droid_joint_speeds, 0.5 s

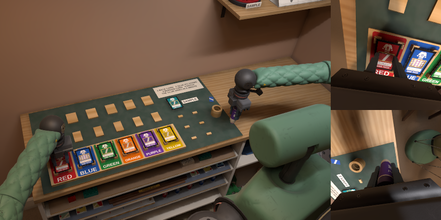R joints 115 76 -115 138 -87 85 -16, 508 -341 122, 0 0 -100, -98 22 0, 29. L joints 88 64 -93 106 -93 85 -151, 739 405 46, 0 0 -100, -23 -97 0, 38. Torso joints 569. Base. Camera -132 600 1163, 55 -46 -69, -58 -81 7

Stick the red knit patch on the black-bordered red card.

[0.00, 0.00, 0.00, 0.00, 0.00, 0.00, 0.00, 0.81, 0.00, 0.01, 0.01, 0.01, 0.00, 0.00, 0.00, 0.73, 0.000, 0.000, 0.000, 0.000]
